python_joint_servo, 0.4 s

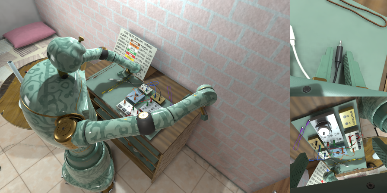R joints 112 17 -108 35 -90 124 39, 594 -182 1177, -18 34 -92, -89 -46 1, 110. L joints 59 46 -83 61 109 -137 30, 377 505 833, -58 50 -64, 66 75 0, 20. Torso joints 370. Base. Camera 207 -653 1948, 22 60 -77, 96 -26 7
right.servo_j([1.963, 0.301, -1.892, 0.615, -1.579, 2.167, 0.679])
right.gripper.move(0.110)
left.servo_j([1.036, 0.798, -1.447, 1.059, 1.910, -2.398, 0.523])
left.gripper.move(0.020)
torso.move(0.370)
base.move(0.000, 0.000, 0.000)

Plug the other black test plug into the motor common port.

right.servo_j([1.963, 0.298, -1.893, 0.610, -1.579, 2.169, 0.676])
left.servo_j([1.036, 0.795, -1.446, 1.053, 1.907, -2.396, 0.519])
left.gripper.move(0.000)
